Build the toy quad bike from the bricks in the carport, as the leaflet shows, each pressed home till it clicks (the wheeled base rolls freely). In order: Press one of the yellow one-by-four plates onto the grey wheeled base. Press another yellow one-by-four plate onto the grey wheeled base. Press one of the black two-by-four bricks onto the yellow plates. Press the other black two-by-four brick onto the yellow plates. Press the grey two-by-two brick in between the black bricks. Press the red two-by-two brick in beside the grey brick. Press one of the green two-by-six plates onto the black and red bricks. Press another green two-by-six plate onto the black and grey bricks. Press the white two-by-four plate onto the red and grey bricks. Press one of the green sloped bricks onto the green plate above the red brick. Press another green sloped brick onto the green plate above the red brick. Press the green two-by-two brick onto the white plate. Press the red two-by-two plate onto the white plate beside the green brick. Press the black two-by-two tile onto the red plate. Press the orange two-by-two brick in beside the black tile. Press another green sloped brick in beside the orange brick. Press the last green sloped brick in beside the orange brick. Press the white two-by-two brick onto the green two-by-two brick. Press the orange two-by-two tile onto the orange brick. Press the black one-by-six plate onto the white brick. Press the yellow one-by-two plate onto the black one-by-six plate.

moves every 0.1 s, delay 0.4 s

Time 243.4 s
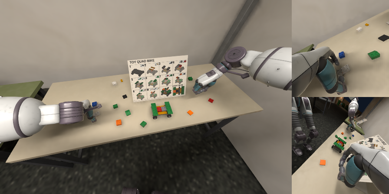C552 R591620356500600500401500484000t523549631i530567635m509555578e659542265 L417644328500600500554500416026t525474634i525410635m508446593e335547257 E506551

Rt501505497i499495497m500500496 L491517513e501501504
Rt501500500i496502501m500500497 L493519508500501499500
Rt500497501i495505502m500500497 L497517504500501499500
Rt500497501m500501500 L500515501
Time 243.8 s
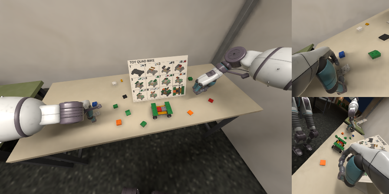C552 R591620356500600500401500484000t523551631i533563633m509555583e659542265 L416645329500600500554500416026t525474634i525410635m508446593e335547258 E506551

Rm500500503 L500510500
Rt501502499i500497498m500499505
Rt502509496i501492495 Li500499501
Rt503512494i502489494m500500499 Lt499499500
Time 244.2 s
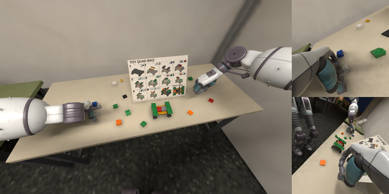C552 R591619356500600500401500484000t523550631i530566635m509555579e660542265 L414652332500600500553499415026t525474634i525410635m508446593e336547259 E506551

Rt502508496i501493496m500500496
Rt501502499i497499500 Lt499496500i500503501
Rt500498501i495504502m500500497 Lt500495500i500504501
Rt500497501i496504502m500501499 Li500504501
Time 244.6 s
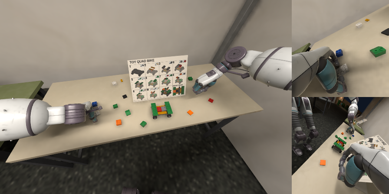C552 R591619356500600500401500484000t523551631i531564633m509555583e659542265 L414654332500600500553500415025t525474633i525411634m508446593e336548260 E506551

Rm500501502 Lt500497500i500504501
Ri499500500m500500504 Li500505501
Rt501505498i501494497m500499505 Lt500498500
Rt502511495i502489494m500500502 Lt500498500i500505501
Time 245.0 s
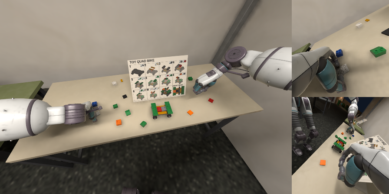C552 R591619356500600500401500484000t523550631i531566634m509555579e659542265 L414653332500600500553500415020t524470633i525413635m508446593e336548260 E506551

Rt502511495i501489494m500500498 Lt500497500i501505500
Rt501505497i498495497m500500496 Lt500499500i500502500
Rt501500500i495502501m500500496 Lt500498499i500503499m500500499
Rt500497501i495505502m500500497 Lm501500497
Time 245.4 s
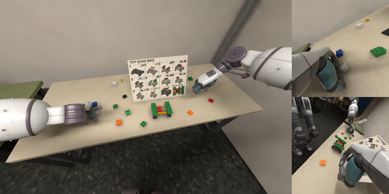C552 R591619356500600500401500484000t523550631i530565634m509555583e659542265 L414653332500600500553500415015t524467633i526418635m508446593e336548260 E506551

Rm500501500 Lt500497499i500504499
Ri500501500m500500503 Lm500500497
Rt501502499i501497498m500500505
Rt502508496i502492495 Lm500500498
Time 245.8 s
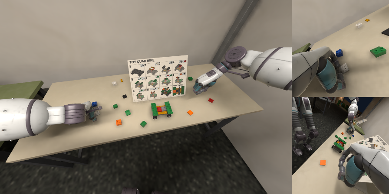C552 R591619356500600500401500484000t523550631i530565634m509555579e659542265 L414653332500600500553500415013t524466633i526419635m508446592e336548260 E506551

Rt502512494i501489494m500500501
Rt502508496i500493496m500500496
Rt501502499i497499500m500500496
Rt500497501i495504502m500500497
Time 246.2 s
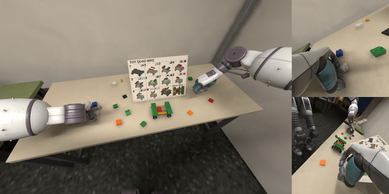C552 R591619356500600500401500484000t523550631i530566634m509555582e659542265 L414653332500600500553500415013t524466633i526419635m508446589e336548260 E506551

Rt500497501i497503502m500501499
Rm500500502
Rm500499504
Rt501505498i501495497m500499504 L500499499
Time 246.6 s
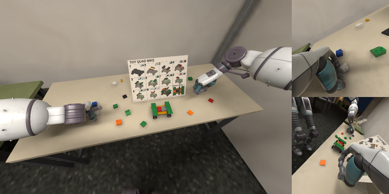C552 R591619356500600500401500484000t523551631i531564634m509555579e659542265 L414653332500600500553500415013t524466633i526419635m509446588e336548260 E506551

Rt502511495i502490494m500500502 L500496499
Rt502511495i501490494m500501498 L500492500
Rt502505498i499496498m500500496 L500490500t501496498i501505498
Rt501500500i496502501m500500496 L500490500
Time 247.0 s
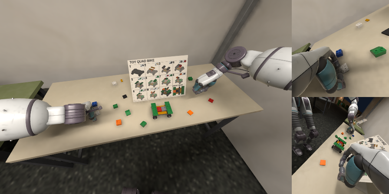C552 R591619356500600500401500484000t522549632i530567635m509555582e659542265 L414653332500600500553500415013t524466633i526419635m509446588e336548260 E506551

Rt500496501i496504502m500500497 L500490500t501494498i501506498m500500498
Rm500501500 L500485500
Rm500500503 L500477500
Rt501502499i500498498m500499505 L503467500t500492497i501508497m500499498
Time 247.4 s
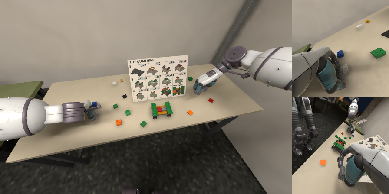C552 R591619356500600500401500484000t523552631i533564633m509555580e659542265 L414650332500600500553500415013t524466633i526420635m509446588e336547259 E506551

Rt502508496i501492495m500499504 L507460500
Rt502512494i501489493m500500501 L520465501499502500500
Rt502508496i501493496m500500496 L535475502498504500500t501491496i502509496m500500499e510497530
Rt501503499i497499500m500500496 L548487504497505500500e518499550
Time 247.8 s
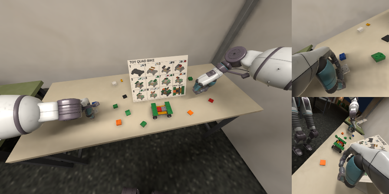C552 R591619355500600500401500484000t522548632i530566635m509555580e660542265 L414643332500600500553500415012t525466634i526420635m509446586e335546256 E506551

Rt500497501i495504502m500500497 L554495505497506499500t501489496i502511496m500500498
Rt500496501i496504502m500501499 L557500504497506499500
Rm500501502 L556501503497506499500e530506557
Rt501500500m500500504 L556500503497506498500t501488495i502512494m500500498e535503556
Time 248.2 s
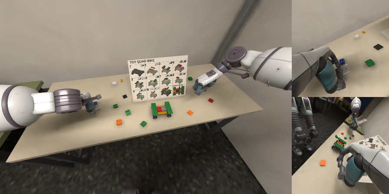C552 R591619356500600500401500484000t523552630i534562632m509555581e660542265 L424630332501600499550499413013t524466634i526420635m509445584e336544259 E506551

Rt501506498i500494497m500499504 L556500504497506498500
Rt502511495i501489494m500500502 L556500504497506498500t501486495i502513494
Rt502511495m500501498 L556500503497506498500e543506547
Rt501505498i499495498m500500496 L556500503497506498500t502485494i502514493m500499498e545503545
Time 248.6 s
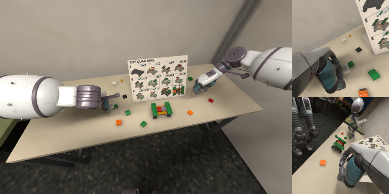C552 R591620356500600500401500484000t523548631i530567635m509555580e659542265 L447630333502600495542495410013t524466634i526420636m509445583e347546282 E506551

Rt501501500i497501501m500500497 L556499504498506498500e545505541
Rt500497501i497504502m500500497 L556500504498506498500e545506537
Rm500501500 L555500503498506498500e546506534
Rm500500503 L555500503498506498500e547505531
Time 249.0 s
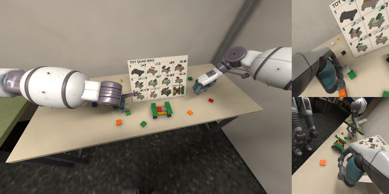C552 R591620356500600500401500484000t523551631i533563633m509556582e659542265 L470630334503599490535490407013t524466634i526420636m509445581e363548303 E506551

Rt501503499i500497498m500499505 L555500503497505498500e547506528
Rt502509496i501491495 L556499504498505497500e547505525
Rt502512494i500488493m499500500 L556500503498506497500e547506522
Rt501508496i500492496m500500496 L553502503498506498500e545506519
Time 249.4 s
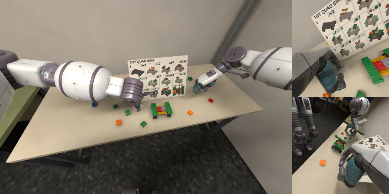C552 R591620356500600500401500484000t523549632i530567635m509556579e659542265 L493630336504599487526486404013t525466634i526420636m509444579e382550319 E506551

Rt501503499i498498499 L549504503498505498500e542507515
Rt500498500i496503501m501500497 L535510502499504498500e529509509
Rt500497501i497503501m500501499 L518515501
Rm500501502 L504513500
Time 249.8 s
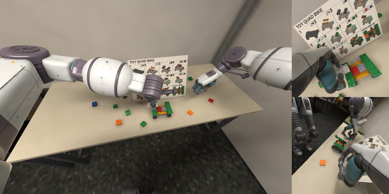C552 R591620356500600500401500484000t523551631i533563633m508555582e659542265 L516630337505598483518482403013t525466634i526420636m509444579e402552329 E506551

Rm500500504 L500506500
Rt501505497i501495497m500499505
Rt502511494i502490494m500500502
Rt502511494i502490494m500500498
